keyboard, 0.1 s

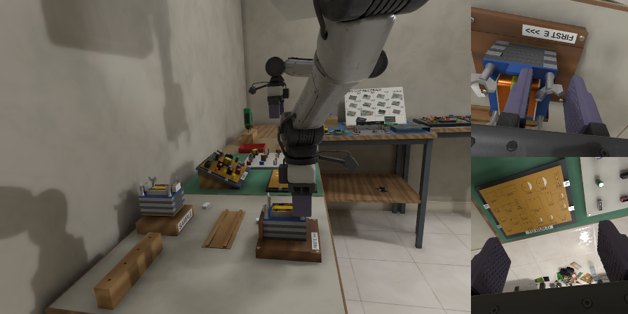R 154 126 1125, 0 100 0, 30 0 95, 94. L 128 271 582, 0 100 0, -23 0 -97, 36. Base. Camera 379, -2 25 97, 100 7 0

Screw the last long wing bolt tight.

L> q13
